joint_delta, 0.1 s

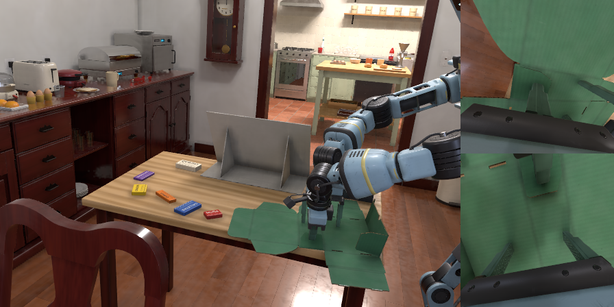R joints 89 4 -99 51 87 -59 -36, 559 4 16, 2 21 -98, 99 -10 0, 99. L joints 92 11 -103 42 106 -60 20, 604 111 22, -3 -25 -97, -9 -96 26, 0. Torso joints 460. Base. Camera 846 1183 619, 1 -95 -32, -100 -3 5

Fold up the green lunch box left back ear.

R490491500477504503482500 L494489504476502497487500 T499 B500500500
